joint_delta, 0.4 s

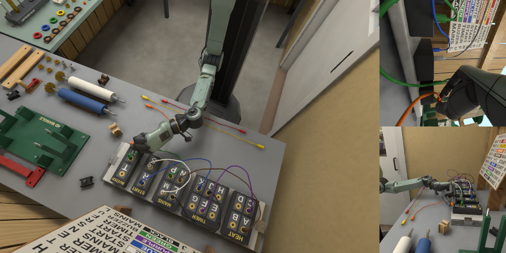R joints -15 3 98 -75 -52 22, 664 -58 83, 36 -82 -45, 88 14 46, 1, tips 19 42 149, 21 70 151, 8 53 82, -13 49 73. Torso joints 606. Base. Camera 789 249 852, -36 -19 -91, -50 86 2

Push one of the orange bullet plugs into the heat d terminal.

R494511471472485531499t500506499i501493498m499500499r500501498 B500500500
